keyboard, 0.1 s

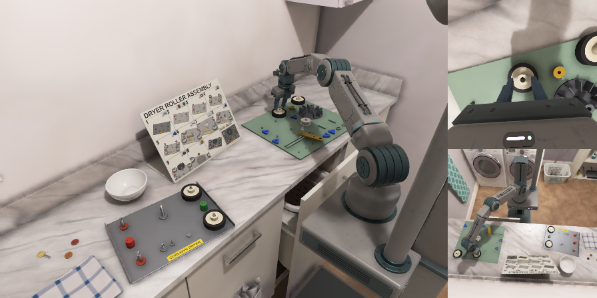R 259 760 1412, -9 98 18, 87 -1 49, 37. Base. Camera 821, -2 59 81, 100 4 0

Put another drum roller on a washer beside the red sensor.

> f5
